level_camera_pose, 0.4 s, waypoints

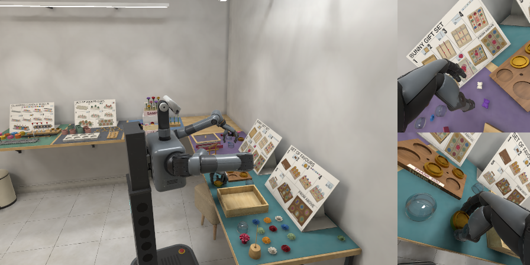R 113 849 1368, 1 100 -1, 100 -1 -1, 49, tips 17 14 124, 27 79 125, 6 79 125, -13 41 59. L 224 715 1724, 0 100 0, -100 0 -5, 62, tips 17 -7 124, 27 -86 125, 6 -86 125, -13 -40 66. Base. Camera 871, 0 35 94, 100 1 0
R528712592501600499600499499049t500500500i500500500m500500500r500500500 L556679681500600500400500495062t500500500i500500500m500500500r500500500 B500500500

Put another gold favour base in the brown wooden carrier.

R537703599501600499600500506034t501514499i499493500m500494499r500501498 L556679681500600500400500495063i501500500m500499500
